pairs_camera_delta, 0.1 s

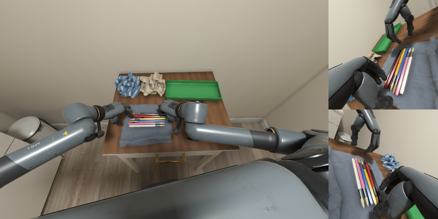R 7 35 650, -9 44 89, -70 -66 26, 38, tips 17 20 124, 26 74 125, 6 74 125, -15 74 121. L -196 44 647, 8 45 89, -66 69 -29, 38, tips 17 -20 123, 26 -74 124, 6 -74 124, -15 -74 121. Base. Head -13 56. Camera 1437, 0 -55 -83

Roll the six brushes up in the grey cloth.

R: position x=+4 y=-19 z=+12 rotation rx=-2.3 ry=-3.2 rz=-6.8 grip=-1 thumb thumb_x=+0 thumb_y=+0 thumb_z=+0 index index_x=+0 index_y=+0 index_z=+0 middle middle_x=+0 middle_y=+0 middle_z=+0 ring ring_x=+0 ring_y=+0 ring_z=+0 | L: position x=-3 y=-21 z=+11 rotation rx=-2.2 ry=+3.3 rz=+6.9 grip=+1 thumb thumb_x=+0 thumb_y=+0 thumb_z=+0 index index_x=+0 index_y=+0 index_z=+0 middle middle_x=+0 middle_y=+0 middle_z=+0 ring ring_x=+0 ring_y=+0 ring_z=+0 | base forward=+0 left=+0 turn_left=+0.0
